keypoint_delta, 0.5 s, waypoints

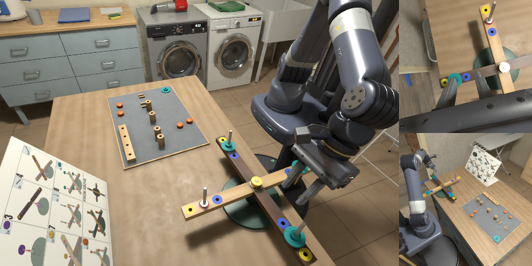R 218 419 275, -34 93 -15, -40 0 92, 36. Base. Camera 636, 1 67 74, 100 -2 0

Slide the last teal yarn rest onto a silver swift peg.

R402502678512504503509504501 B500500500
